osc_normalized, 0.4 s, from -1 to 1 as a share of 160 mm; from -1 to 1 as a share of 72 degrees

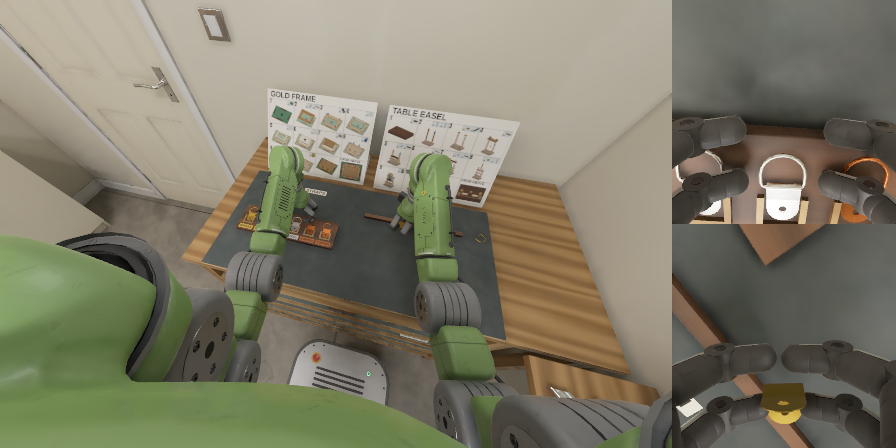R 553 -100 876, 0 -1 -100, -85 52 -1, 2, tips 18 -11 128, 18 7 126, -18 17 130, -18 -17 130. L 526 266 846, 0 1 -100, 5 -100 -1, 44, tips 18 30 131, 18 -30 130, -18 -30 130, -18 30 130. Base. Camera 103 18 1501, 54 14 -83, 25 -97 0

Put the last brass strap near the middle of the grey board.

[-0.206, 0.373, -0.130, 0.005, -0.003, 0.356, 0.97, 0.000, 0.000, 0.000, 0.000, 0.000, 0.000, 0.000, 0.000, 0.000, 0.000, 0.000, 0.000, 0.000, 0.002, -0.001, 0.000, 0.000, 0.000, 0.29, 0.000, 0.000, 0.000, 0.000, 0.000, 0.000, 0.000, 0.000, 0.000, 0.000, 0.000, 0.000, 0.000, 0.000, 0.000]
